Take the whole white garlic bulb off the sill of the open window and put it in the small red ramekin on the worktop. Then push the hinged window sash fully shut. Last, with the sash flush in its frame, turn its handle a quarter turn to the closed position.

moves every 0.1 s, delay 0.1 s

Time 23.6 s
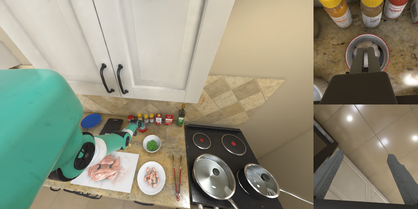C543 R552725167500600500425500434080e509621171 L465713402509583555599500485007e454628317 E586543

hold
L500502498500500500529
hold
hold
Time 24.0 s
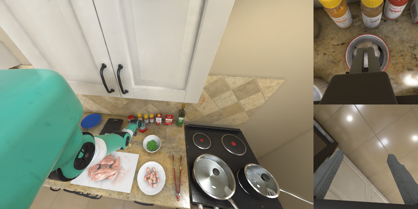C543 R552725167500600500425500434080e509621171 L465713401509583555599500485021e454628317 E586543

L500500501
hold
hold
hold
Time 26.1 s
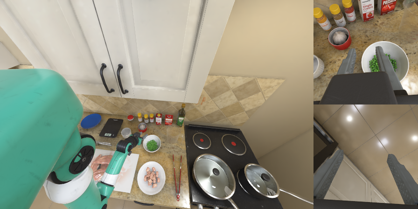C543 R552725167500600500425500434080e509621171 L479675352531565569591500459036e441635249 E586543

L514478457502508499500
L511484469502506499500
L508489479502505499500
hold
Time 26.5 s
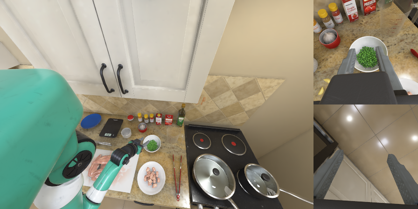C543 R552725167500600500425500433080e509621171 L484668337538563568587501451036e431630242 E586543

L502498495
hold
hold
hold
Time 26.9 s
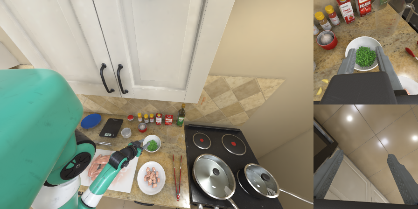C543 R552725167500600500425500434080e509621171 L485667335539562568586500449036e429630241 E586543

Re500500500
R500495500e500495500 L500495500e501495500
R500486500e500487500 L500487500e501486500
R500477500e497481500 L500478501e500478500
R499473500e499476500 L500473500e500474500
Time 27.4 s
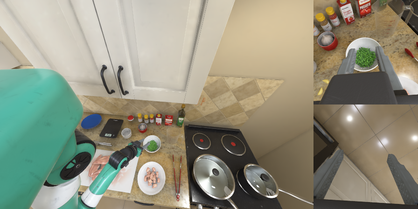C543 R552725167500600500425500434080e509621171 L485667335539562568586500449036e430629241 E586543

R499473500e498475500 L500473500e500473500
R500478500e502475500 L500478500e500477500
R500487500e502484500 L500488500e500486500
Re502493500
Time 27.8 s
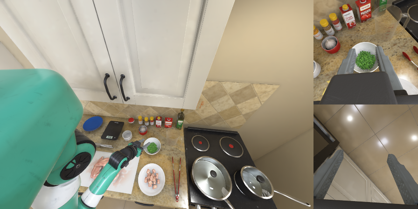C543 R552725167500600500425500434080e509621171 L485667336539562567586500449036e430630241 E586543

hold
hold
B501499500
B503498499
B507496497
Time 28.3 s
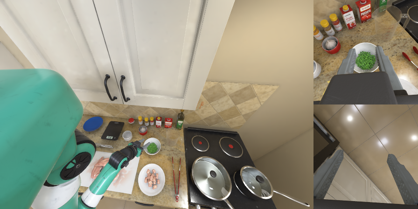C543 R552725167500600500425500434080e509621171 L485667336539562567586500449036e430630241 E586543

B511494495
B515492493
B518490492
B522488490
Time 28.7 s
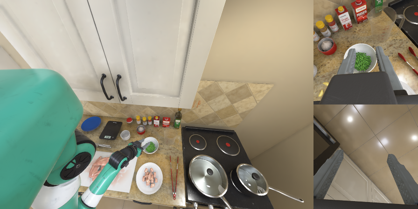C543 R552725167500600500425500434080e510621170 L485667336539562567586500449036e431630241 E586543

B526485488
B530483486
B533481485
B537479484
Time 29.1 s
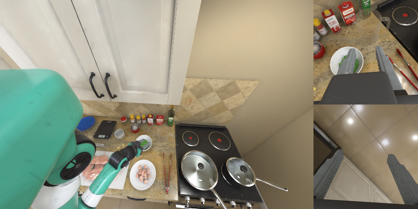C543 R552725167500600500425500434080e510621170 L485667336539562567586500449036e432630241 E586543

B540477482
B543476481
B546474479
B549472478
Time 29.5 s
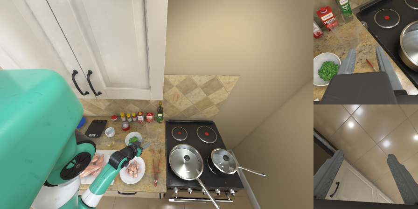C543 R552725167500600500425500434080e511621169 L485667336539562567586500449036e432630240 E586543

B551470477
B553469476
B556468474
B558467473
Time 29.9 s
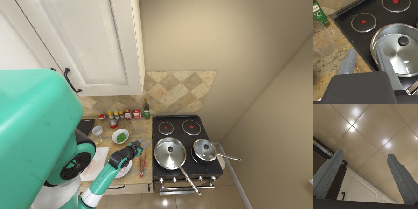C543 R552725167500600500425500434080e511621169 L485667336539562567586500449036e433630240 E586543

B560465473
B562464472
B563463471
B564463471
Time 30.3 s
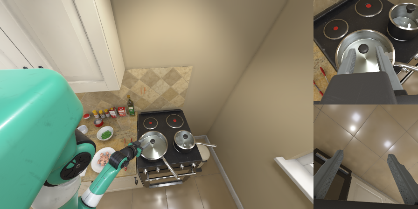C543 R552725167500600500425500434080e512621169 L485667336539562567586500449036e433630240 E586543

B565462471
B566462470
B567461470
B567461469
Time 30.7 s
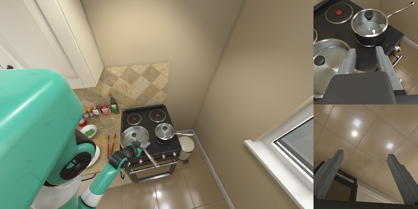C543 R552725167500600500425500434080e512621169 L485667336539562567586500449036e434630240 E586543

B567461469
B567461470
B566461470
B566462470
